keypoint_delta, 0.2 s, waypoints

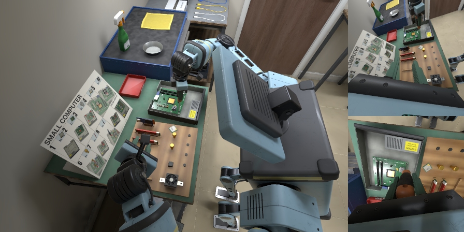R 33 742 667, -1 100 2, 13 2 -99, 33. L -103 586 310, 0 59 81, 81 47 -34, 35. Base. Camera 911, 0 81 59, 100 0 0

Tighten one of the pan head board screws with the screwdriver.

R498505501518501466490499534 L499500501 B500500500
